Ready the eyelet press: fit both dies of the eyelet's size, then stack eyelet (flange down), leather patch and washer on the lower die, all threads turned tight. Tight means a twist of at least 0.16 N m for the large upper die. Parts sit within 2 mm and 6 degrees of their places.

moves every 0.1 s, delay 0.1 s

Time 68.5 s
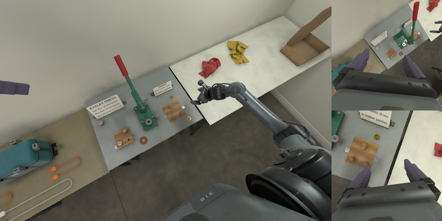C569 R549695352465587535553487584094e622629270 L395577298513590540595499470094e388526196

hold
R498500499
R491500496
R479501491500499501500
R465501485499499502500
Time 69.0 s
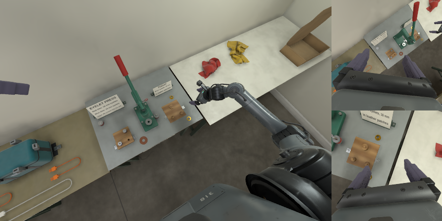C569 R544695350464587535552488584094e620630270 L395577298513590540595499470094e388526196

R451498479499499502500e484511505
R438494472500498503500e480513506
R429489464500497505500e476515506
R422483456500496506500e471516507
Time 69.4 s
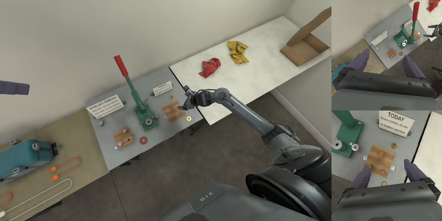C569 R523694340460585534551490585094e614634271 L395577298513590540595499470094e388526196

R419475450501496506500e467516508
R419467444501496507500e464514509
R423460437501495508500e462512510
R430455433502495509500e461510511
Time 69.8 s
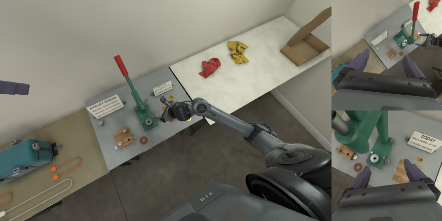C569 R487681316450581532547494588094e599641275 L395577298513590540595499470094e388526196

R440452431502495509500e461508511
R452452431501494509500e462505510
R463454434501494509500e465501509
R474459440501495508500e468499508
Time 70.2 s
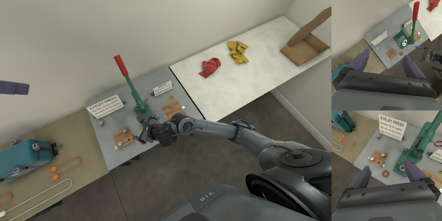C569 R461658283436571529539497592094e578645281 L395576298513590540595499470094e388526196

R483464447501495506500e471499507
R490471455500495505500e476499505
R495478465500496505500e482498504
R498485477e488499503
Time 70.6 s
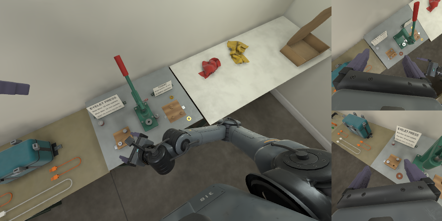C569 R456645262429565526533500594094e567644284 L395577298513590540595499470094e388526196

R499492488500499501500e494500500
R500498495e498500500
hold
hold
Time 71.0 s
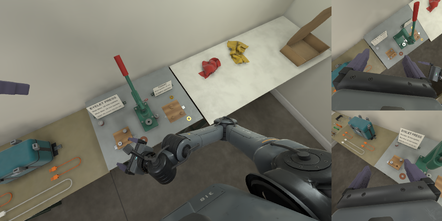C569 R456643259428564525533500595094e566644284 L395577298513590540595499470094e388526196

hold
B499503498
B498512494
R499500499 B496523488
B494535483
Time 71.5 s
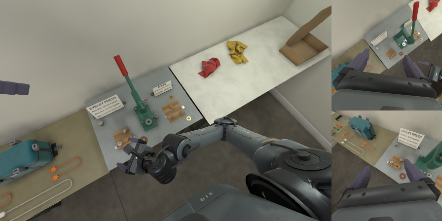C569 R456643260428565525532500595094e566644283 L395577298514590541595499470094e388526196

B492545478
B491552473
B491558470
B490562469
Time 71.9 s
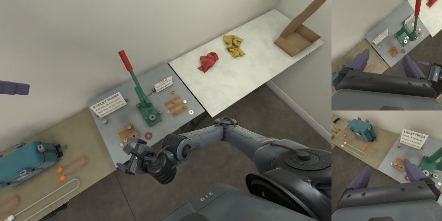C569 R456643259428565525532500595094e566644283 L395577298513591540596499470094e388526196

B490563468
B490562468
B491560469
B491555472
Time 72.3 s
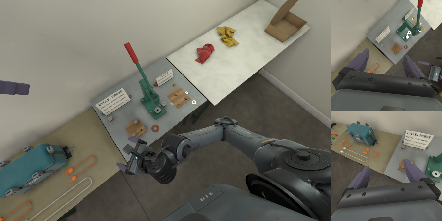C569 R456643259428565525532500595094e566644283 L395577298513591540595499470094e388526196

B492547476
B494537481
B496527486
B497516492
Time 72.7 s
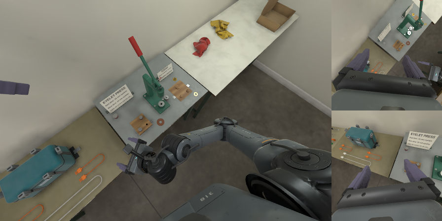C570 R456643259428564525533500595094e566644283 L395577298513591540595499470094e388526196

hold
hold
hold
hold
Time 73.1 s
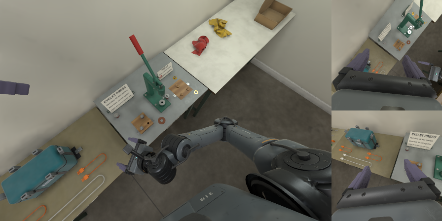C569 R456643259428565525533500595094e566644283 L395577298514590540595499470094e388526196

hold
hold
R500501500 L500501500
R500504500e500504500 L500504500e500504500
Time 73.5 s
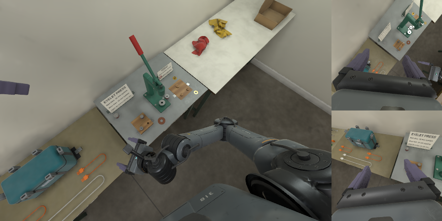C569 R456643259428564525533500595094e566644284 L395577298513590540595499470094e388526196

R500510500e500511498 L500510500e500510500
R500516499e500518498 L500516500e500516500
R500521500e500518503 L500520500e500520500
R500525500e499513512 L500525500e499523500
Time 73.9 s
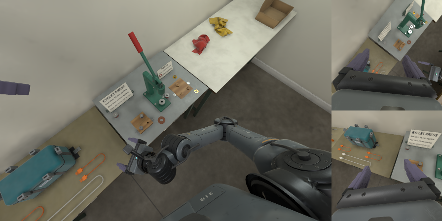C569 R456643259428565525532500595094e566643284 L395577298513590540595499470094e388525196

R500525500e499513512 L500525500e498523499
R500523501e500516507 L500523500e499522500
R500522500e500519502 L500521500e500521500
R500521500e500521500 L500521500e500521500
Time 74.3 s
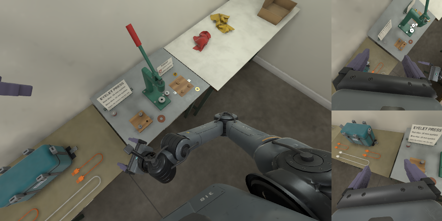C569 R456644259428564525533500595094e565640288 L395579298513590540595499470094e388526196

R500520500e500522498 L500520500e500520500
R500519499e501523495 L500519500e500519500
R500519499e500522497 L500519500e500519500
R500520500e500521499 L500519500e500520500
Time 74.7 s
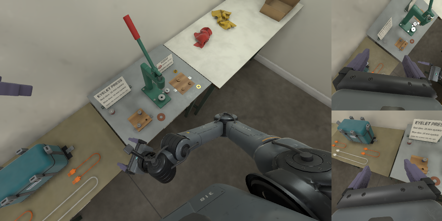C569 R456644259428565525532500595094e565640288 L395578298513590540595499470094e388526196

R500520501e500519502 L500520500e500521500
R500519500e500521498 L500520500e500520500
R500520500e500520500 L500520500e500520500
R500520500e500521499 L500519500e500520500
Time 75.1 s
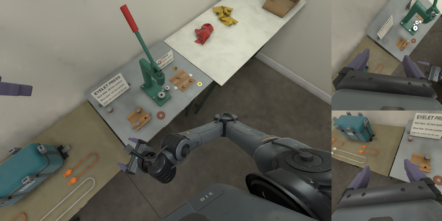C569 R456644259428565525532500595094e565641288 L395578298513590540595499470094e388527196

R500519501e500522497 L500519500e500519500
R500516499e501526490 L500516500e501518500
R500511499e501527484 L500511500e502514500
Re501515490
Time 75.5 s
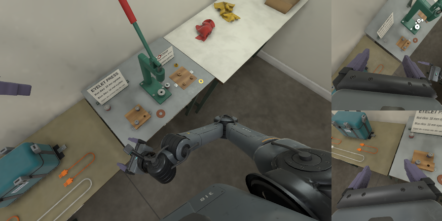C569 R456643259428565525532500595094e565642286 L395577298513590540596499470094e388526196

hold
R500500501
L500501500
hold
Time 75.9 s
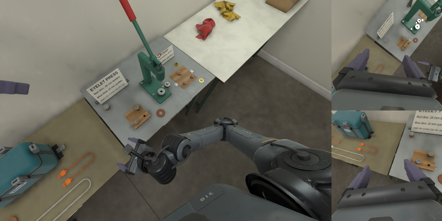C569 R456643259428564525533500595094e566644283 L395576298513590540595499470094e388526196

R499501500
R496503506
R491505513500501500493
R485510523500501501500
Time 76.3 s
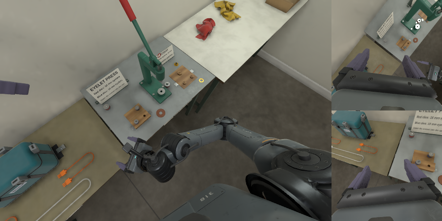C569 R455643261428565525533500595094e566644284 L395576298513590540595499470094e388526196

R478514531500501501487
R475516538501502501500
R474517538501502501495
R474517539501502501500
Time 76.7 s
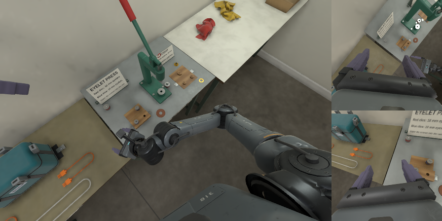C569 R445650275428563527535500594076e563636296 L395576298513590540595499470094e388526196

R473518538500502501495
R473517538500501502500
R473517539500501502494
R474517540500502501500
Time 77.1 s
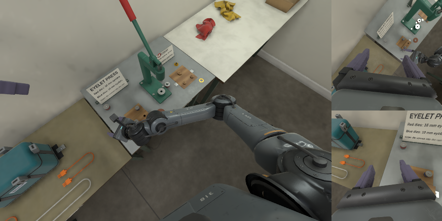C569 R431658294427562530538500593065e557627304 L395576298513590540595499470094e388526196

R474517538501502501495e483497500
R473517537501502501500
R473518538500502501494
R473518539500502501500
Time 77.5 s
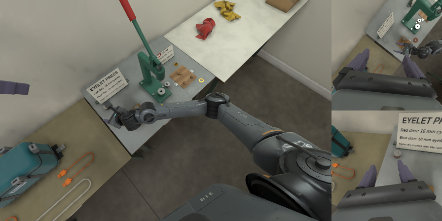C570 R421665309427561532540500591054e551625304 L395576298513590540595499470094e388526196

R473518538501501501496
R474519534501501501500
R476520529500501501500
R481519519500501501500
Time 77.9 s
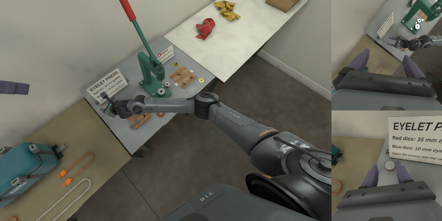C569 R408674327427559534542500591050e536621302 L395576298513590540595499470094e388526196

R487515510
R494510503
hold
R500501499
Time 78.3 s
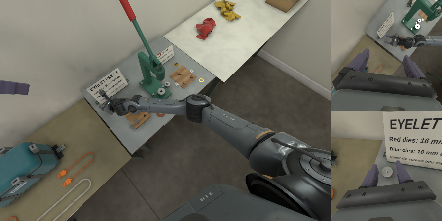C569 R405678330427559535543500590050e531621299 L395576298513590540595499470094e388526196

hold
hold
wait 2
R497506500
R494511500
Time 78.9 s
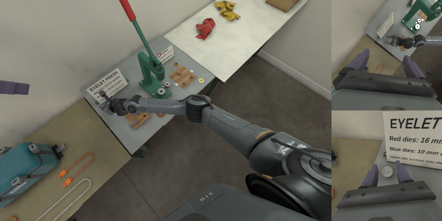C569 R404678330427559535543500590050e531621299 L395576298513590540595499470094e388526196

R494515500
R496515500
R499515500
R500512500
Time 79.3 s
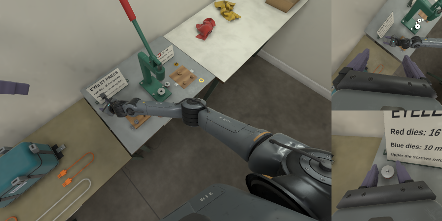C569 R402685330427559534543500590050e527621296 L395576298513590540595499470094e388526196

R500507500
hold
R500500500
R500500500500501500460
R500500500500501500460
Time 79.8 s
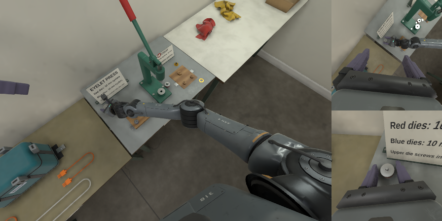C569 R402687330427559535543500590050e525622294 L395576298513590540595499470094e388526196

R500500500500500500460
hold
R500500500500500500460
R500500500500500500464
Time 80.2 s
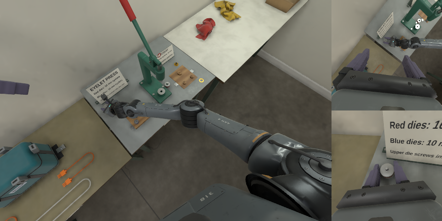C569 R402687330427559535543500590036e525622294 L395576298513590540595499470094e388526196

hold
hold
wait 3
R500491500
R501483500
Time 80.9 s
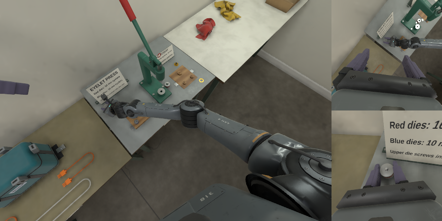C569 R402687330427559535543500590035e525622294 L395576298513590540595499470094e388526196

R505480501
R513482502
R526485503500501500500
R538489505500502500500e543508515
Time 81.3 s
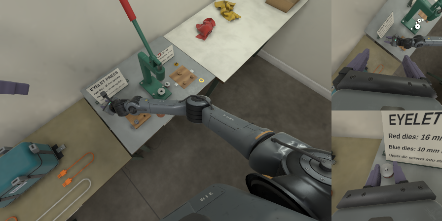C569 R407679330427559535544500590035e531621299 L395576298513590540595499470094e388526196

R546490505500502500500
R549489505500502500500
R551488506500502500500
R551489506500502500500
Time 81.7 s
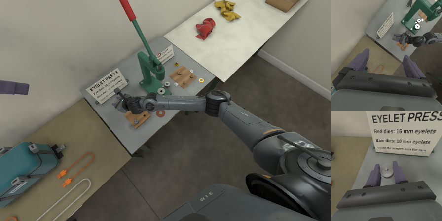C569 R430673333429559538547500588035e557623307 L395576298514590540595499470094e388526196

R551489505500502501500
R551488505500502501500
R551488506500502500500
R551488506500502500500
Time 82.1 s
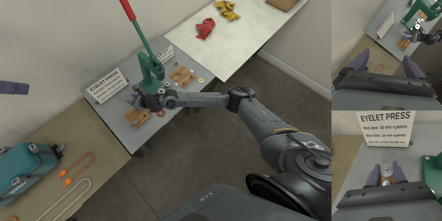C569 R450669334430559540549500587035e574621309 L395576298514590540595499470094e388526196

R551489506500502500500
R551489506500502500500
R551489506500502500500
R550489506500502500500
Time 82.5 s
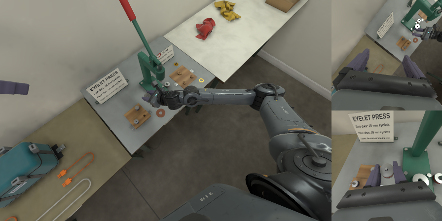C569 R472664337431559542552500585035e596614308 L395576298514590540595499470094e388526196

R550488506500502500500
R551488505500502500500
R549489505500502500500
R545490505500502500500
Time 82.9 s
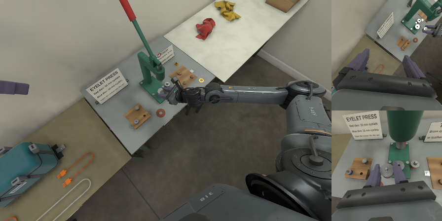C569 R495659339432559544555500584035e616602303 L395576298514590540595499470094e388526196

R535492504500502500500
R524494503
R511497502
hold
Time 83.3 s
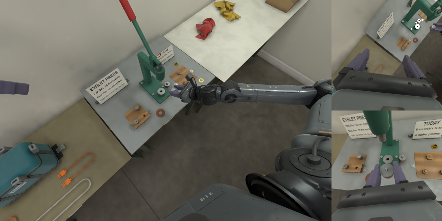C569 R509656341433559546557500582035e627591297 L395576298514590540595499470094e388526196

hold
hold
hold
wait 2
R493500505
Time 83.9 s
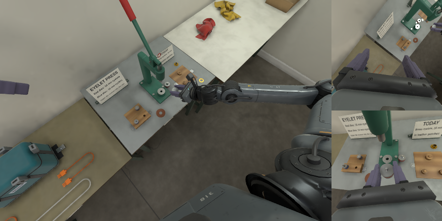C569 R509656341433559546556500583035e628591297 L395576298513590540595499470094e388526196

R484501511
R473502518
R467502522
R467501522
